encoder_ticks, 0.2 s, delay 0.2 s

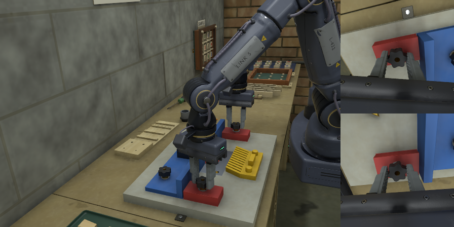R joints -55 47 -11 98 -7 50 143, 354 100 78, 0 1 -100, 100 -3 0, 34. L joints 12 18 -31 103 -8 48 -143, 355 468 75, 0 0 -100, 96 -30 0, 34. Torso joints 521. Base. Camera 141 1087 503, 40 -85 -35, -91 -40 -6
1425,2579,1921,3162,1970,2621,3674,34,2182,2255,1699,3220,1955,2596,426,34,521,0,0,2048

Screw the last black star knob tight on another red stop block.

1427,2580,1921,3162,1969,2621,3673,44,2184,2256,1698,3218,1957,2598,427,49,521,0,0,2048
